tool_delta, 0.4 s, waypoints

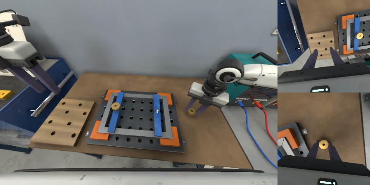R 279 437 239, 0 100 1, 86 0 -51, 38. L -343 261 234, 0 100 0, 100 0 -9, 54. Base. Head 0 50. Camera 1316, 0 77 64, 100 0 0

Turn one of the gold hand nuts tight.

R481473406500500465490 L509599537500500542500 B500500500
